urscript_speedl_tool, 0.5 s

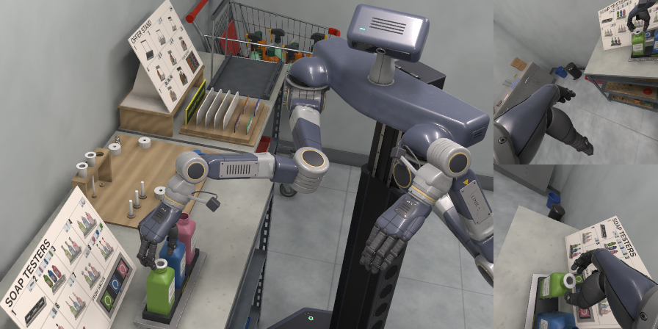R -140 1087 1146, -1 100 1, -66 0 -75, 45, tips 15 17 124, 24 77 126, 6 77 125, -10 39 63, -21 38 57. L 352 906 1008, 0 100 0, 80 0 60, 96, tips 15 12 123, 21 -106 124, 4 -106 125, -13 -107 122, -28 -104 102. Base. Camera 1286, 4 57 82, 100 -6 0

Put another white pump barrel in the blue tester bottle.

speedl(in_tool([-0.162, -0.113, -0.119, 0.00, -0.01, 0.17]), a=5) # right
rq_move(136) # right
set_thumb([0.000, 0.000, 0.000]) # right
set_index([0.000, 0.000, 0.000]) # right
set_middle([0.000, 0.000, 0.000]) # right
set_ring([0.000, 0.002, 0.005]) # right
set_little([-0.001, 0.000, 0.004]) # right
speedl(in_tool([0.000, 0.000, 0.000, 0.00, 0.00, 0.00]), a=5) # left
rq_move(0) # left
set_thumb([0.000, 0.000, 0.000]) # left
set_index([0.000, 0.000, 0.000]) # left
set_middle([0.000, 0.000, 0.000]) # left
set_ring([0.000, 0.000, 0.000]) # left
set_little([0.000, 0.000, 0.000]) # left
set_base([0.000, 0.000, 0.000])
